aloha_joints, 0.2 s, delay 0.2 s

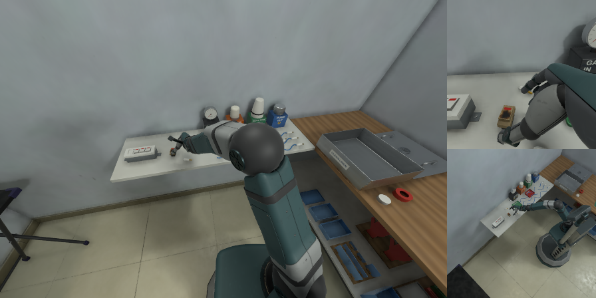R joints -38 30 102 -7 58, 575 445 82, 7 69 -72, 100 -8 1, 51, tips 15 1 125, 15 92 125, 6 43 74. Torso joints 489. Base. Camera 21 176 623, 71 3 -71, 4 -100 0
[-0.658, 0.519, 1.782, -0.130, 1.007, 0.54, 0.015, 0.001, 0.125, 0.015, 0.092, 0.125, 0.006, 0.043, 0.074, 0.489, 0.000, 0.000, 0.000]

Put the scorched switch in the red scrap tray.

[-0.666, 0.568, 1.738, -0.132, 1.021, 0.47, 0.015, 0.005, 0.125, 0.015, 0.088, 0.125, 0.006, 0.043, 0.074, 0.489, 0.000, 0.000, 0.000]
